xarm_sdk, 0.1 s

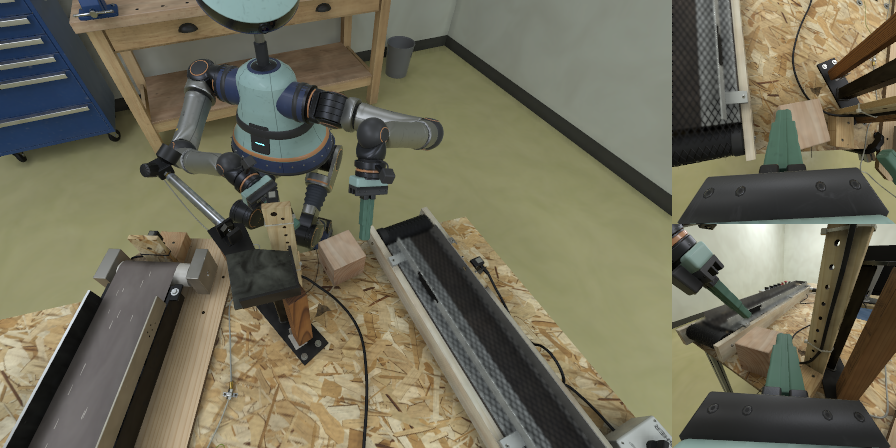R 475 303 913, 34 92 -17, 93 -36 -6, 0. L 430 465 897, 55 19 -81, 63 -73 27, 0. Camera 851 547 1509, -56 -21 -80, -37 93 2
right.set_servo_cartesian([474.8, 303.5, 913.2, -160.6, -79.7, 50.0])
right.set_gripper_position(0)
left.set_servo_cartesian([430.2, 464.8, 897.2, 161.9, -31.4, 50.7])
left.set_gripper_position(0)

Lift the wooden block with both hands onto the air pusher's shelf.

right.set_servo_cartesian([478.9, 316.0, 903.2, -162.6, -79.9, 52.1])
right.set_gripper_position(7)
left.set_servo_cartesian([409.3, 463.3, 894.3, 156.7, -27.7, 50.2])
left.set_gripper_position(5)
